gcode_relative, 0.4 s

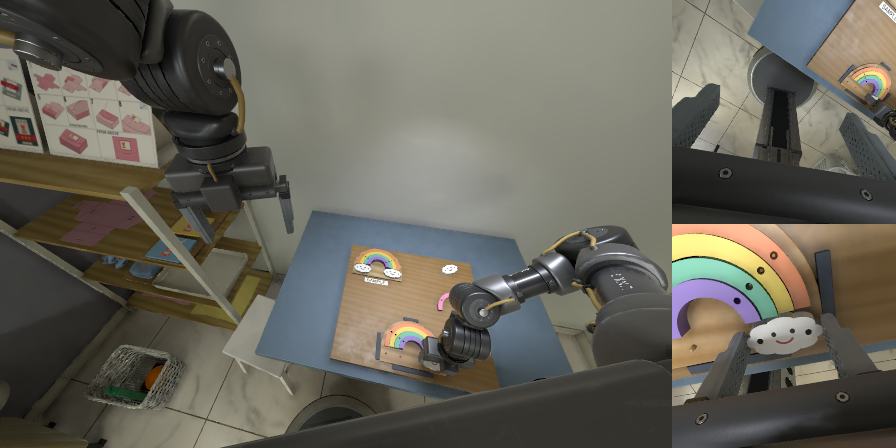R 236 -315 871, 0 0 -100, -35 -94 0, 65. L 378 81 1349, 0 0 -100, 0 -100 0, 110. Base. Camera 129 -13 1604, 68 -11 -73, -16 -99 0

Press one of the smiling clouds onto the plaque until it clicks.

T1 G91 G1 X0.5 Y0.0 Z-5.0 A0.0 B0.0 C0.0 S51.8
